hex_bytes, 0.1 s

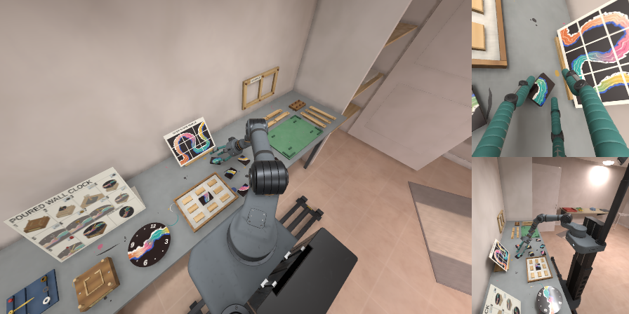R -137 891 711, -76 64 9, -63 -77 9, 70. Base. Head -41 52. Camera 954, 0 78 62, 100 0 0

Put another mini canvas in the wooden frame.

8027E284C8008008006DC800800800800800
